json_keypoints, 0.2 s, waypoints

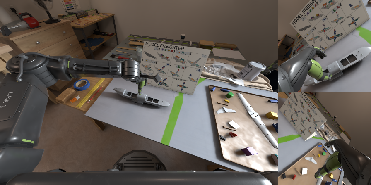R 338 -502 311, 0 0 -100, 100 0 0, 96, tips 15 -12 123, 23 106 124, 6 106 125, -10 40 66, -21 39 60. L 478 -20 131, 0 -1 -100, -95 32 0, 60, tips 15 -9 124, 24 -84 125, 7 -85 125, -10 -40 66, -22 -39 59. Base. Head 0 49. Camera 99 -3 533, 65 0 -76, 0 -100 0
{"right": {"points": [338.6, -501.9, 430.8, 280.5, -501.6, 310.9, 396.5, -501.6, 310.7], "thumb": [15.0, -12.3, 123.0], "index": [23.3, 105.5, 124.3], "middle": [6.1, 106.3, 125.3], "ring": [-9.5, 40.2, 66.4], "little": [-21.0, 39.4, 59.9]}, "left": {"points": [478.3, -19.0, 250.7, 439.9, -6.9, 130.7, 516.1, -32.6, 130.7], "thumb": [15.1, -9.4, 124.5], "index": [23.5, -84.4, 125.4], "middle": [6.6, -85.1, 125.3], "ring": [-9.6, -39.9, 65.7], "little": [-21.7, -39.5, 59.5]}, "base": [0.0, 0.0, 0.000], "head": [-0.001, 0.860]}

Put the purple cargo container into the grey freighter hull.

{"right": {"points": [338.4, -501.4, 431.1, 280.4, -501.3, 311.1, 396.4, -501.3, 311.1], "thumb": [14.9, -12.0, 123.1], "index": [23.3, 105.6, 124.3], "middle": [5.9, 106.3, 125.3], "ring": [-9.6, 39.9, 67.1], "little": [-20.9, 39.4, 59.9]}, "left": {"points": [477.7, -21.1, 236.6, 438.4, -8.4, 116.7, 515.9, -34.7, 116.4], "thumb": [15.1, -8.4, 124.4], "index": [23.5, -84.9, 125.3], "middle": [6.8, -85.5, 125.3], "ring": [-9.6, -40.0, 66.0], "little": [-21.6, -39.6, 60.2]}}
